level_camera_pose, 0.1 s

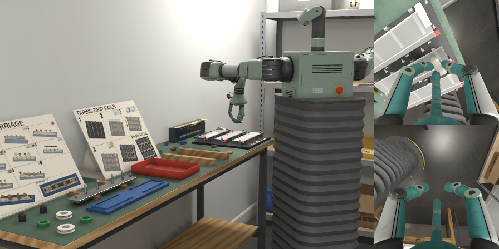R 760 387 2722, 2 100 -6, 86 2 51, 37, tips 0 -27 146, 23 14 147, -23 13 146. L 279 414 2738, -4 99 12, 46 -8 88, 16, tips 0 19 147, 11 -8 146, -12 -9 145. Base. Camera 505, 0 16 99, 100 0 0
R690597930502600494586502551037t500500500i500500500m500500500 L570603935496599512546492588016t500500500i500500500m500500500 B500500500

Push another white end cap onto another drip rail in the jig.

Rt500501500 L572610944495599513546491588000t500492497i500506498m499505499
